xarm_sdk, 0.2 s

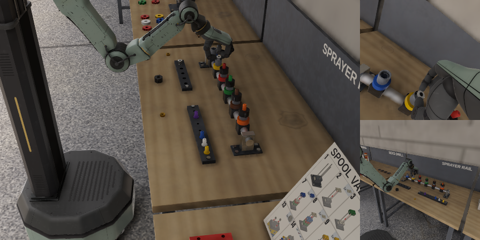R 703 16 912, 5 4 -100, 99 9 5, 7, tips 22 36 129, 24 72 131, 8 53 76, -13 51 68. Base. Camera 502 -1509 1685, 2 82 -58, 100 -3 -1
arm.set_servo_cartesian([702.8, 16.4, 912.3, 177.1, -2.0, 95.1])
arm.set_gripper_position(54)
arm.move_thumb(21.9, 36.1, 128.7)
arm.move_index(23.9, 72.0, 131.0)
arm.move_middle(8.1, 53.2, 76.3)
arm.move_ring(-13.5, 50.7, 67.6)
base.move(0.0, 0.0, 0.0)

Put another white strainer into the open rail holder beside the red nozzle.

arm.set_servo_cartesian([702.6, 16.3, 912.5, 177.1, -2.0, 95.1])
arm.set_gripper_position(62)
arm.move_thumb(21.9, 35.8, 128.8)
arm.move_index(24.1, 72.2, 130.5)
arm.move_middle(8.1, 53.1, 76.5)
arm.move_ring(-13.4, 50.8, 67.5)
base.move(-0.1, 0.0, 0.0)
